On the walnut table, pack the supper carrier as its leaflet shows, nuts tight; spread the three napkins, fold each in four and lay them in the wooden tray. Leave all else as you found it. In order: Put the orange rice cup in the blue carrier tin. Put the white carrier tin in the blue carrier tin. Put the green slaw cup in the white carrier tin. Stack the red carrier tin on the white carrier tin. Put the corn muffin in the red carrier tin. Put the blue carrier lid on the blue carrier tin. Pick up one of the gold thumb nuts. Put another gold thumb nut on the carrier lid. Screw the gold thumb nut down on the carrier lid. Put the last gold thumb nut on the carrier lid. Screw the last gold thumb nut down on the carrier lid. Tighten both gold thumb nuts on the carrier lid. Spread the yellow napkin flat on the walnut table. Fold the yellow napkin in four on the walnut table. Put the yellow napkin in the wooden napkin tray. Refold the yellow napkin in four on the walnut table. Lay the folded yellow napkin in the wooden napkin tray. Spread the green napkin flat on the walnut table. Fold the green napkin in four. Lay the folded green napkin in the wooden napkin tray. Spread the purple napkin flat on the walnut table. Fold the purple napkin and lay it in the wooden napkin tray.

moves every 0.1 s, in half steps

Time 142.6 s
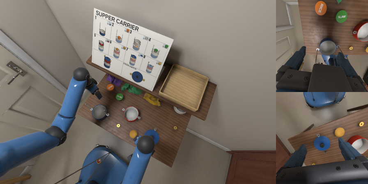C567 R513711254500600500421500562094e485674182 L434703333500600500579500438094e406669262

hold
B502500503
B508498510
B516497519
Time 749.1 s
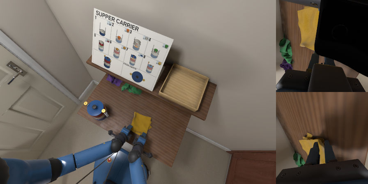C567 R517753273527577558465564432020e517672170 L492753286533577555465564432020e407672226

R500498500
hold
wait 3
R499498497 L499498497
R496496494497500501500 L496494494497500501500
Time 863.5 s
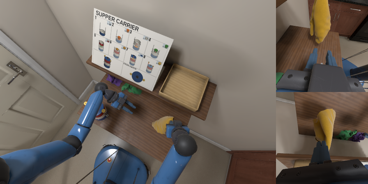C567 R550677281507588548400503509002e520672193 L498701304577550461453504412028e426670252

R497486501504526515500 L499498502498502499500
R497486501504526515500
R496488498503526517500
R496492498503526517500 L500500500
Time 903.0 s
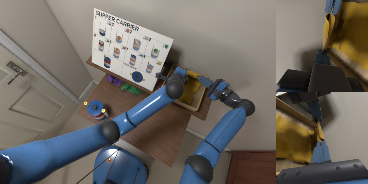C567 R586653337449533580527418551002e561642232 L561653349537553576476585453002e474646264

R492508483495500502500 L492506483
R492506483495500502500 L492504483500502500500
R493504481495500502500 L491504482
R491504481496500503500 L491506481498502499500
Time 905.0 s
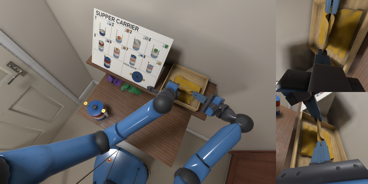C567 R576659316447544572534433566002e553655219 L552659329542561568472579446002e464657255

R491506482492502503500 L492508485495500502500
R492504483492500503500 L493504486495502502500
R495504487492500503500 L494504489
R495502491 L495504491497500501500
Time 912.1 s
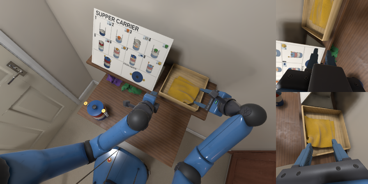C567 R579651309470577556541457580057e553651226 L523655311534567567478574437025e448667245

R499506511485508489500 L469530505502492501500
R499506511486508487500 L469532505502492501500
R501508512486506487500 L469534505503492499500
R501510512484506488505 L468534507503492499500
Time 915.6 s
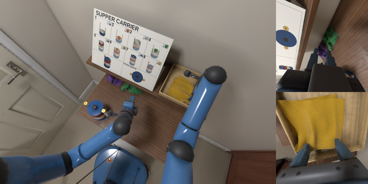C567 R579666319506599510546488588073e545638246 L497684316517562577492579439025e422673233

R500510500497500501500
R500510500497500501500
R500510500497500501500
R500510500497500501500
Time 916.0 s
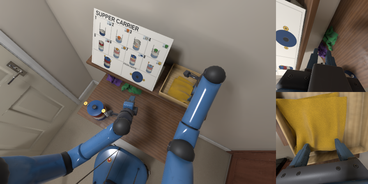C567 R579669320505600508546491588073e545638247 L497684316517562577492579439025e422673233

R500510500497500501500
R500510500496500503500
R500512500496500503500
R500510500
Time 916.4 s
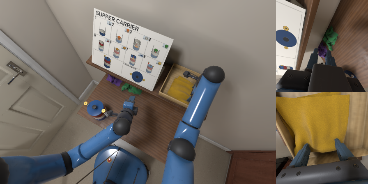C567 R579671320503600506546494589073e545637247 L497684316517562577492579439025e422673233

R500508500497500501500
hold
R498502499
hold
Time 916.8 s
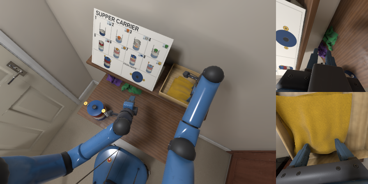C567 R579672320503600504546495589073e545636248 L497684316517562577492579439025e422673233

hold
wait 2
R501496498 L500502500
R501492498503500499500 L497506501500498500500
R500484500505500498500 L495512502
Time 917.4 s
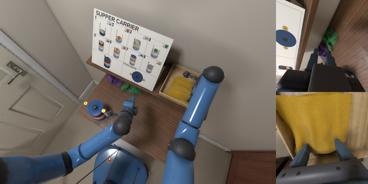C567 R579672319503600505546494589073e545637247 L497684316517562577492579439025e422673233

R499476497508500497500 L494518504500496500500
R497468496510500493500 L493524506502496501500
R497464496510500493500 L493526506502496501500
R497462496511500494500 L492528507502494501500
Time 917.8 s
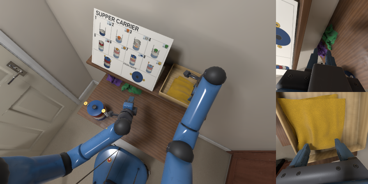C567 R579665319507599512546486588073e544639246 L495689317514561578493579439025e421673232

R496464494513500495500 L492528507
R494468489513500495500 L492528507502496501500
R494472484514498498496 L490530507502494501500
R490480478515496500500 L490530507502494501500
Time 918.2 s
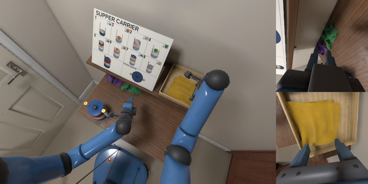C567 R578658317510597523544475586073e543644242 L494696319511560579495580440025e420673232

R486484474518496504492 L491528505499496502500
R481490469519494507500 L491528505499496502500
R481492465517494506488 L492528507502494501500
R481492465517494506500 L492528507502494501500
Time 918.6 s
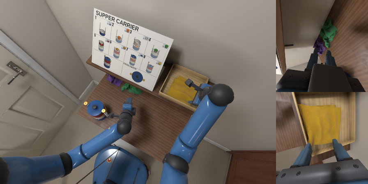C567 R574655310505593536542465584061e542651234 L492702321507560580497580440025e420673232

R481492465519494507495 L492528507502496501500
R482492463519494507500 L492530507502496501500
R482492463518492508496 L490530507502494501500
R481492465518492508500 L489528508502494501500
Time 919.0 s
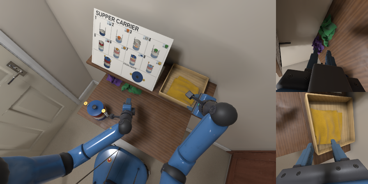C567 R570654302499587550540455580052e541658224 L490709322503559581499581441025e421673232

R480496467518494508496 L490528513
R481502469515494511500 L489526515500496500500
R480508471509492513496 L486526516502494501500
R479514475506492516500 L486528516502494501500
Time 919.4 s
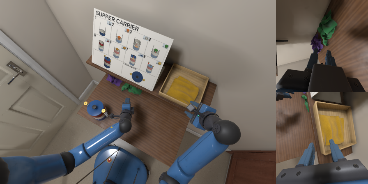C567 R566654295489580559540449577044e539663215 L487715326500558581500581442025e422673233

R478522476505492518497 L486528516500494500500
R477524478502492519500 L485526517500494500500
R477526478501490521496 L485526517502496501500
R477526478501490521500 L488526516502496501500
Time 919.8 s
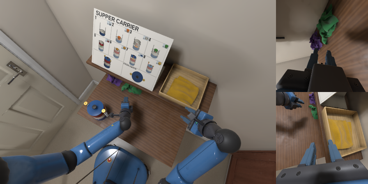C567 R562658291476577559542453578037e537666208 L485721329497558582502582442025e423673234

R477524478500492518497 L488526516503494499500
R478526476500492520500 L486526516
R477526478501490521496 L486524516502496501500
R476526480501490521500 L488522516500496500500
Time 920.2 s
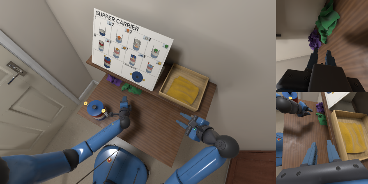C567 R556665285459571558543459581030e535668203 L481727333494556582504583444025e425673236

R480526482500492520500 L490520517500496500500
R483528485498494519500 L492516518502496501500
R483530490495494520500 L494514517
R483534494492496521500 L494512517
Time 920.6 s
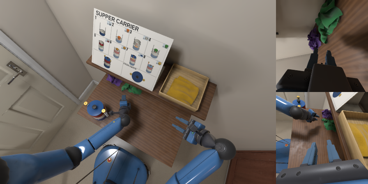C567 R552670282447565555544466583030e533669200 L480731337492556583506583445025e428672239

R484536497491498520500 L493510519500498500500
R486536498491498520500 L493510519
R486536498491496520500 L493510519
R486534498492496521500 L494510517500498500500
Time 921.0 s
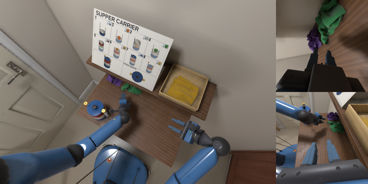C567 R549679281435558548546480586030e533669199 L478734341491556583506583445025e430672242

R486534498492498521497 L494510517
R487534499491498520497 L494508517
R487532499492498518500 L494510517503498499500
R487528499492498516500 L495510515
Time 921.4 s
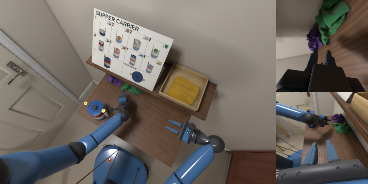C567 R546686281426551544547492588027e533669200 L477736345490555583507583445025e432671245

R490524498493498514500 L497506512
R494516499496498509500 L497504507
R496508498497500505500 L497502505
R498504499 L499500502
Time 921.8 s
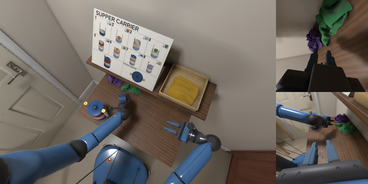C567 R544690281421546541546500589027e534669200 L476737347489555583508584446025e433670246

hold
hold
R500498500
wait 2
R500504500 L500504500
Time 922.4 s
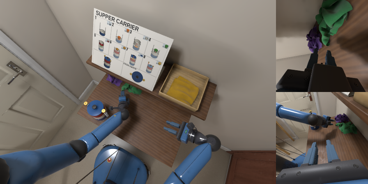C567 R544691281421546541546500589027e534669200 L476737347490555583508584446025e433670246

R500518500e500518500 L500518500e502518501
R500534500e500536500 L500534500e500536500
R500542500e500544500 L500544500e500544500
R500542500e500542500 L500544500e502542501
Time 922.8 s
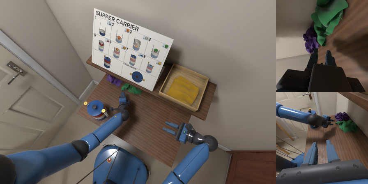C567 R544696281421546541546500589027e534675200 L476743347490555583508584446025e433677246

R500538500e500540500 L500538500e500542500
R500526500e502532501 L500524500e498532499
hold
hold
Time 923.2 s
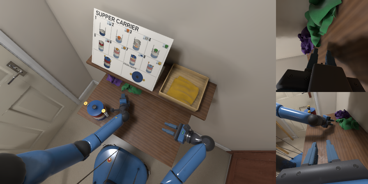C567 R544703281421546541546500589027e534682200 L476750347490555583507584446025e433683246

hold
hold
hold
L500500504
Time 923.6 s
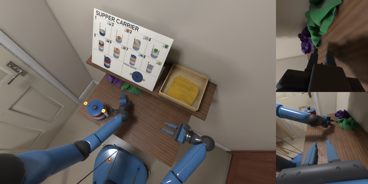C567 R544703281421546541546500589027e534681200 L476750347490555583508584446025e433683246

L501502507
L500504513
L500504518
L501504522
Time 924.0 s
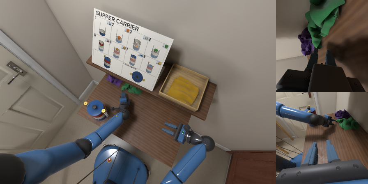C567 R544703281421546541546500589027e534681200 L476751351490555583508584446025e435682249

L501506522
L502506525
L502506523
L502504523
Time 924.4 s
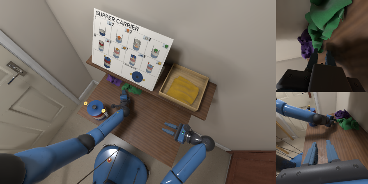C567 R544703281421546541546500589027e534681200 L477752356490555583507584446025e438680254

L501504522
L500504520
L500502515
L499500513
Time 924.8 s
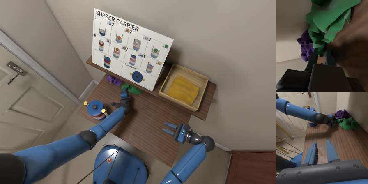C567 R544703281421546541546500589027e534681200 L477753360490555583507584446025e441678258

L497500512
L499500513
L499500511
L499500511
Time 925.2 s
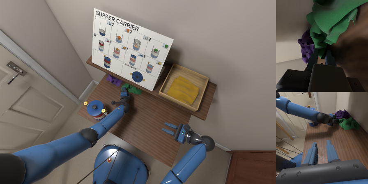C567 R544703281421546541546500589027e534681200 L476753363490555583508584446025e442677261

L499500513
L499500513
L498500510
hold
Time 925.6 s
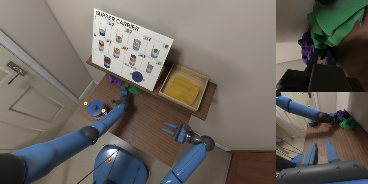C567 R544703281421546541546500589027e534681200 L476753365490555583508584446025e443676264

L500498504
hold
hold
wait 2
L498500499
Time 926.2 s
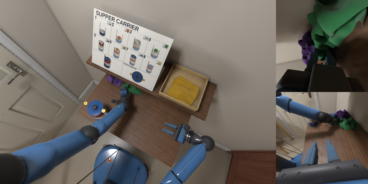C567 R544703281421546541546500589027e534681200 L476753366490555583508584446025e443675264

L497500501
L496500503
L496498505
L495498506
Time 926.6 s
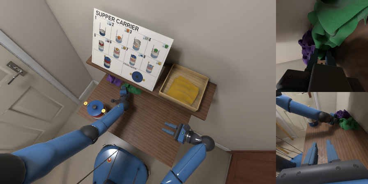C567 R544703281421546541546500589027e534681200 L475753367490555583508584446025e443675265

L495498506
L494498504
L494498504
L492498503
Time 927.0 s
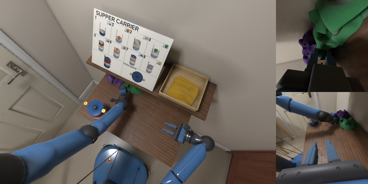C567 R544703281421546541546500589027e534681200 L474753368490555583508584446025e442675265

L492496503
L491498500
L493496501
L493496501
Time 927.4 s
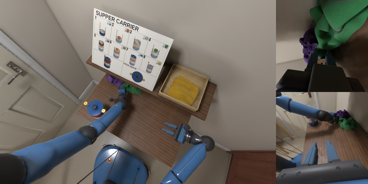C567 R544703281421546541546500589027e534681200 L472752368490555583508584446025e441676264

L490496502
L490496502
L493496501
L493496501
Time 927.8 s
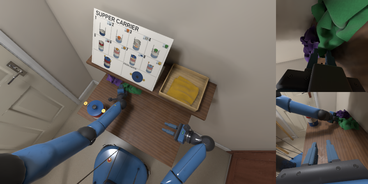C567 R544703281421546541546500589027e534681200 L470752368490555583508584446025e440677263

L493494501
L493494501
L493496501
L493496501
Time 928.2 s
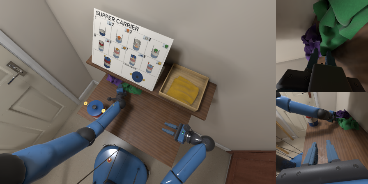C567 R544703281421546541546500589027e534681200 L469751369490555583508584446025e438677262

L496494500
L496496500
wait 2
L500498500
hold
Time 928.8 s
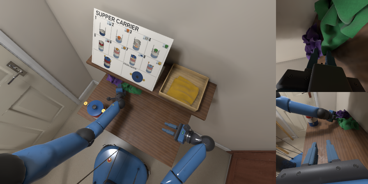C567 R544703281421546541546500589027e534681200 L468750369490555583508584446025e438678261

hold
L500498500502498501500
L499498502
L498498504504496502500
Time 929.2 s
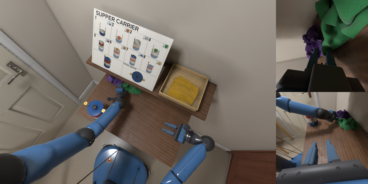C567 R544703281421546541546500589027e534681200 L468750369488554584508584447025e438678262

L498498504506492501500
L498498504506492501500
L498496504506492501500
L496496505508490502500
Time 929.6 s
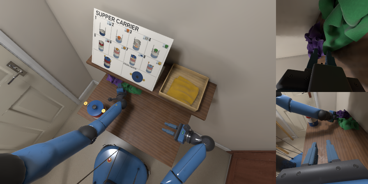C567 R544703281421546541546500589027e534681200 L468749370482549585510587452025e441676264

L496498505507490503500
L498496504507492503500
L497496501506494501500
L496494500506494501500
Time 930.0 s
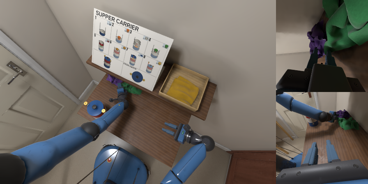C567 R544703281421546541546500589027e534681200 L467749371477544587512590457025e444673268

L496494500506494501500
L495492502505494503500
L495492502505494503500
L496494500508494502500
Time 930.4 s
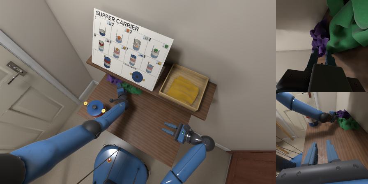C567 R544703281421546541546500589027e534681200 L466747371472540587512592462025e447671270

L496494500508494502500
L496494500505494503500
L497492501504494502500
L497494501504496502500
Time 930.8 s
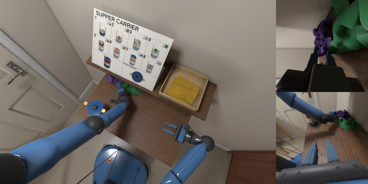C567 R544703281421546541546500589027e534681200 L465746371468536588512593466025e451667275

L496496498
L498498499502498501500e510488511
Le511486514
hold
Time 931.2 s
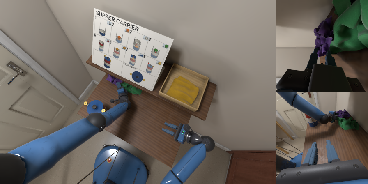C567 R544703281421546541546500589027e534682200 L465746371467534588512594468025e453664278

hold
L501500498499502502500e488514483
L502498496496504505500e476530467
L502496490494506508500
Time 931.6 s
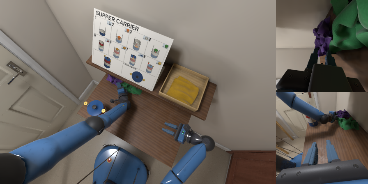C567 R544703281421546541546500589027e534681200 L465745371468536588509593466025e451667275

L504494486492508512500
L506496483491510515500
L508496484490512517500
L508496482489512519500
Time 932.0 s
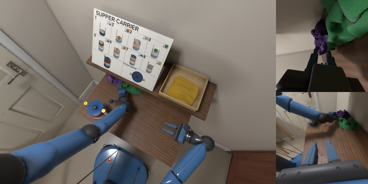C567 R544703281421546541546500589027e534681200 L466745367470539587495591458025e445674266

L508496482489512519503
L507496481487512518500
L507494481487512518500
L506496483488514521500
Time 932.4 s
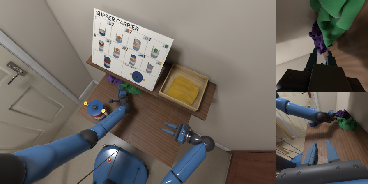C567 R544703281421546541546500589027e534681200 L468744363472542586480585452028e441678259

L505498485490514522500
L504500486490514522500
L503502488490514522500
L503504488490516522500
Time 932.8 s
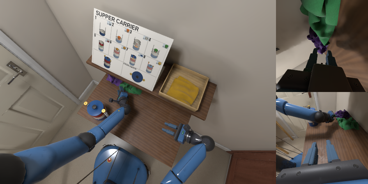C567 R544703281421546541546500589027e534681200 L469744360475545585459575448028e439679256

L504502491490516522500
L502504490490516522500
L502502490490516522500
L502504490490516522500
